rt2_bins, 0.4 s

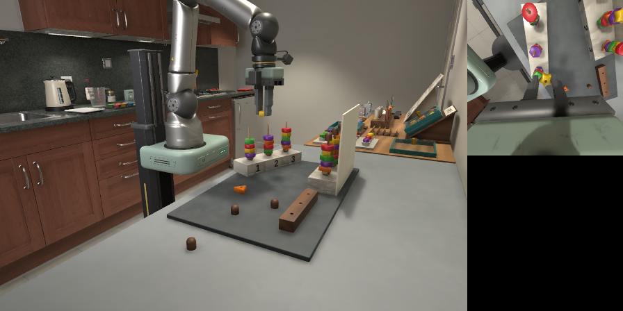R 417 -100 195, 0 0 -100, 92 -39 0, 26. Base. Camera 761 -892 314, -47 84 -28, 87 49 -2

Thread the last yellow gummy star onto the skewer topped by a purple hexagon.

0 126 164 141 127 127 122 197 128 128 128
